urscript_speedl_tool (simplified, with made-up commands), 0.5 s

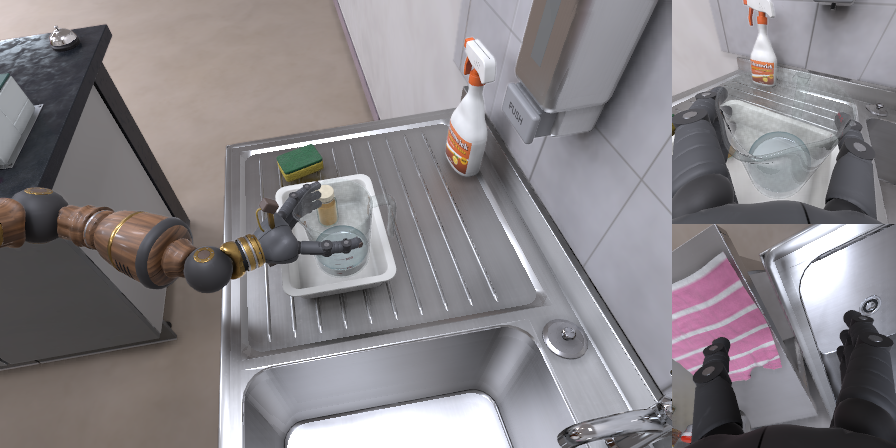R -74 622 -372, 0 100 0, 17 0 99, 126, tips 0 -75 145, 23 74 147, 0 74 147, -23 74 147. L -58 593 497, 84 14 52, 52 0 -85, 121, tips 0 71 146, 23 -70 147, 0 -68 147, -23 -66 148. Camera 1735, -7 77 63, 100 8 0

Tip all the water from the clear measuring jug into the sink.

right: speedl(in_tool([0.000, 0.000, 0.000, 0.00, 0.00, 0.00]), a=5)
right: rq_move(0)
right: set_thumb([0.000, 0.000, 0.000])
right: set_index([0.000, 0.000, 0.000])
right: set_middle([0.000, 0.000, 0.000])
right: set_ring([0.000, 0.000, 0.000])
left: speedl(in_tool([0.098, 0.001, -0.015, 0.21, 0.00, -0.03]), a=5)
left: rq_move(39)
left: set_thumb([0.000, 0.000, 0.000])
left: set_index([0.000, 0.000, 0.000])
left: set_middle([0.000, 0.000, 0.000])
left: set_ring([0.000, 0.000, 0.000])
